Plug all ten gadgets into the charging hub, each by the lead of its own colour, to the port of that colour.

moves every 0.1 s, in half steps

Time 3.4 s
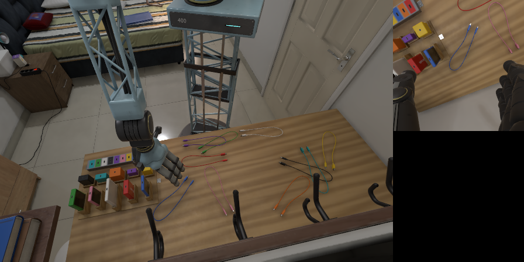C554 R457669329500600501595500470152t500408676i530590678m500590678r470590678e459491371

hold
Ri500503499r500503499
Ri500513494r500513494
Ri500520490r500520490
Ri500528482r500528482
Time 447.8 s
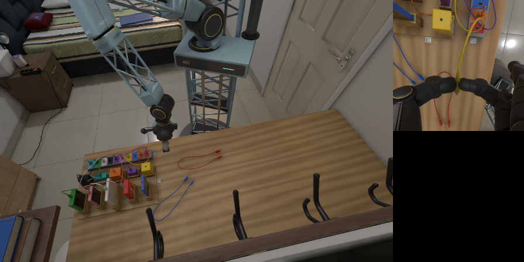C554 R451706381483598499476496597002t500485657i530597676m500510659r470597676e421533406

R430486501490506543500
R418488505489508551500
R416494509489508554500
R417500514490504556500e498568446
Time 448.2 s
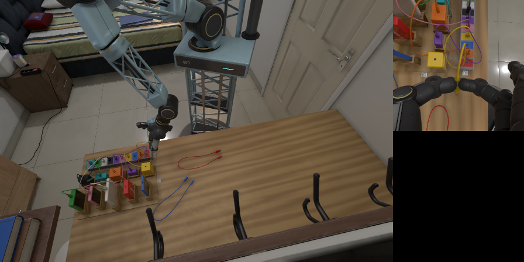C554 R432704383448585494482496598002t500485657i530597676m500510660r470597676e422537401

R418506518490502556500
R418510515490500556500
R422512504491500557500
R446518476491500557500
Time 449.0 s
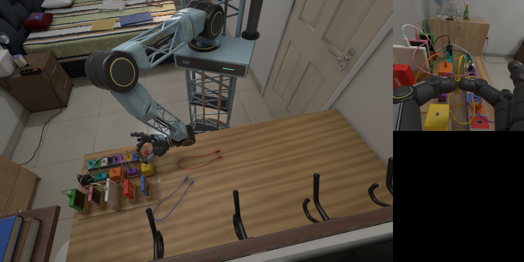C554 R418711369404525484483496598001t500485657i530597676m500510660r470597676e437584368

R544540443494500532500
R526540465496500521500e560576463
R512536486t500517489i500499500m500472478r500498500e554542471
R505522496e538516481
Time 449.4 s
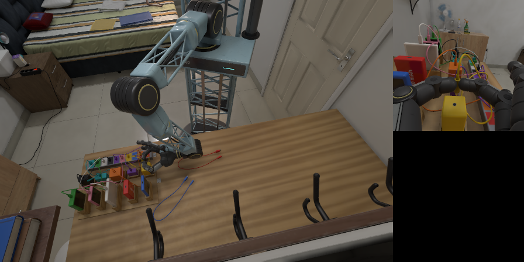C554 R423718362402512484483496599002t500485657i530596676m500510660r470596676e451601359

Rt500518489i500499500m500470477r500498500
Rt500517489i500498501m500472478r500498501
Rt500514492i500495502m500476483r500496502
R500500500t500511494i500493503m500481487r500493503
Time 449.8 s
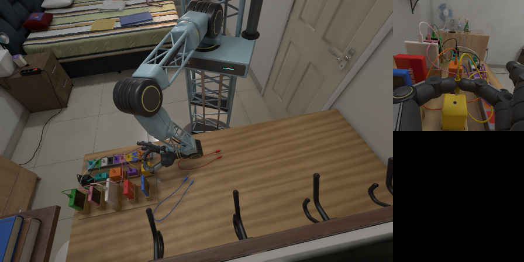C554 R423719362402512484483497598002t500485657i530593677m500510660r470593677e453601358

Rt500507496i500495502m500485491r500495502
Ri500499500r500499500
Ri500502499r500503499
hold
Ri500503499r500503499
hold
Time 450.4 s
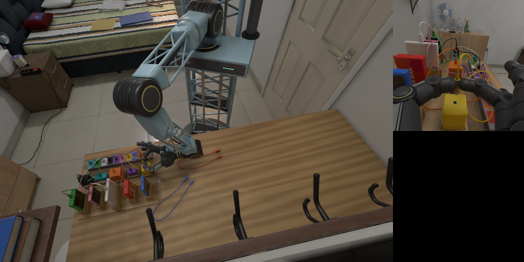C554 R423719362402512484483496598002t500484657i530592677m500510660r470592677e453601358

R500506500498500501500e509506495
R499522498495500504500e532520486
R499530498495500504500e548530480
R502526499497500502500t500509495i500501499m500484490r500502499e541522484
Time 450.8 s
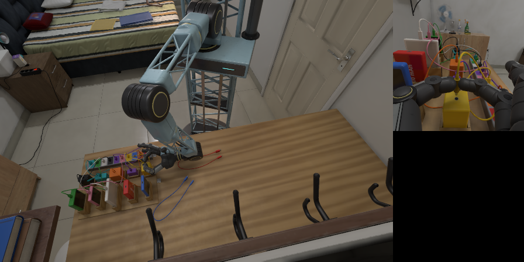C554 R423723362402510483483499599002t500484657i530593677m500510660r470593677e459605356

R501518502r500501499e531514488
R500512500m500486491e525506490
R500510500e525502490
R500510500e530504490
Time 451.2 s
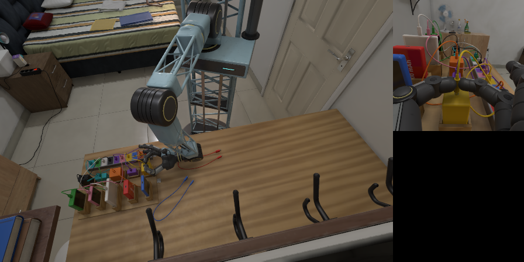C554 R423726362402509483483499599002t500484657i530594676m500510660r470594676e465608353

R500508500r500501500e524502492
Rt500510494m500483488
Rt500512493m500480486
Rt500514491m500477483
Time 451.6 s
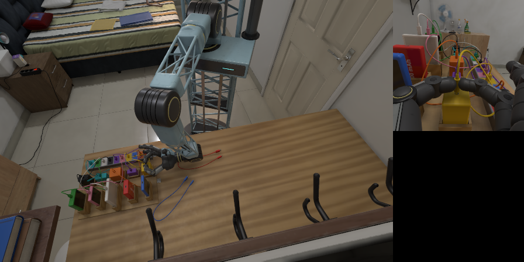C554 R423726362402509483483499599002t500484657i530594676m500510660r470595676e468608352

Rt500516490m500474481
R501506502t500519488m500471477
R500508500
Rt500520487m500469476
R503508500
